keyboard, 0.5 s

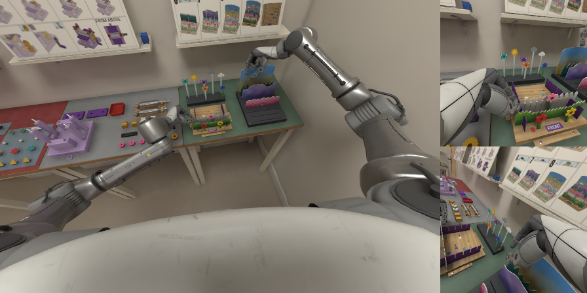R 139 423 639, -34 94 -4, -70 -23 67, 4, tips 16 36 134, 17 65 135, 7 47 80, -11 43 71. L -137 547 470, 56 78 28, 28 14 -95, 0, tips 18 -44 134, 17 -60 136, 7 -49 68, -11 -47 60. Base. Camera 620, 0 86 50, 100 0 0

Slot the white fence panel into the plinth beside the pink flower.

R> x1 L> z4 thumb -2 10 0 index 0 -7 -1 middle 0 0 6 ring 0 3 8
